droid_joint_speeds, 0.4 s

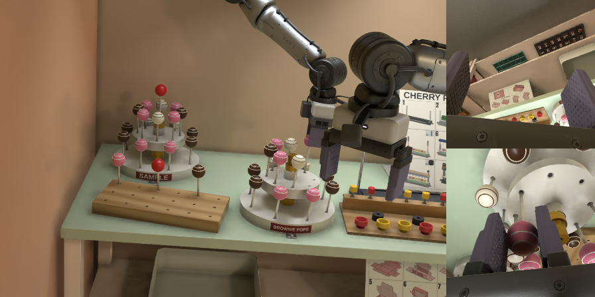R joints -16 59 -82 121 -13 -64 145, -15 -277 187, 5 -4 -100, 80 61 1, 31. L joints 49 18 -58 79 49 -96 48, 561 100 366, 0 0 -100, 0 -100 0, 94. Torso joints 746. Base. Camera 1417 456 724, -77 -54 -34, -60 80 8

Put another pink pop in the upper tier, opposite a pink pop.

[0.01, -0.06, 0.02, -0.12, 0.01, 0.07, -0.01, 0.68, 0.00, 0.00, 0.00, 0.00, 0.00, 0.00, 0.00, 0.00, 0.000, 0.000, 0.000, 0.000]
